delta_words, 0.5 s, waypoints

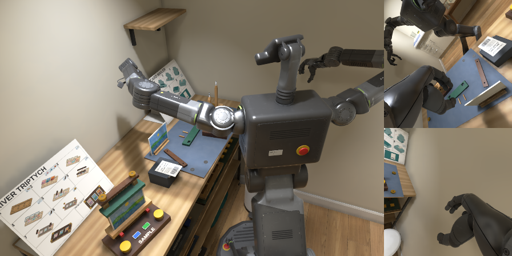R 557 682 1327, -7 97 25, -26 -26 93, 57, tips 15 11 124, 24 83 125, 7 83 125, -10 40 66, -21 39 60. L -245 726 1212, 10 98 17, -87 0 49, 24, tips 15 -28 124, 23 -66 126, 7 -66 126, -10 -40 66, -21 -39 60. Base. Camera 1860, -4 59 80, 100 7 0

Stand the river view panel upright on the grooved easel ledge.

R right 0t500500500i500500500m500500500r500500499l500500499 L left 9 down 153 near 14 ccw 1 close 1t500500500i500500500m500500500r500500500l500500500
